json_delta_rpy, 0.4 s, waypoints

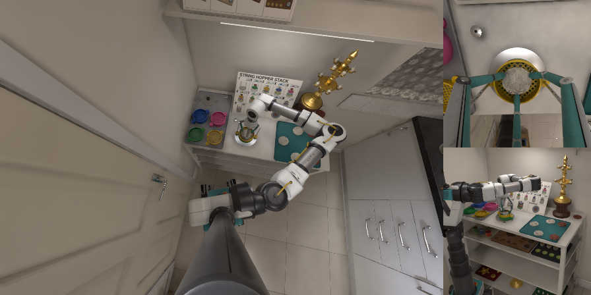R 457 -264 58, 0 0 -100, -79 -61 0, 61, tips 0 -38 199, 32 18 199, -32 18 199. Base. Camera 49 -18 1017, 33 -5 -94, -17 -99 0

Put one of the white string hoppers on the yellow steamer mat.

{"arm": {"position": {"x": -2.8, "y": 0.7, "z": -1.1}, "grip": 0.33, "thumb": {"thumb_x": 0.0, "thumb_y": 1.5, "thumb_z": -0.2}, "index": {"index_x": -1.2, "index_y": -1.1, "index_z": 0.2}, "middle": {"middle_x": 2.7, "middle_y": -1.8, "middle_z": -0.4}}, "base": {"forward": 0.0, "left": 0.7, "turn_left": 0.0}}
